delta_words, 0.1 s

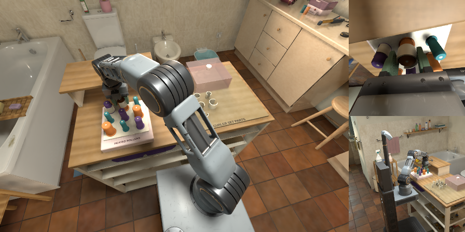R -252 519 452, 0 100 -1, 97 0 24, 44. Base. Camera 620, 0 82 57, 100 0 0

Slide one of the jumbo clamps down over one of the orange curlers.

R down 24 tipaway 0 close 10 B500500500
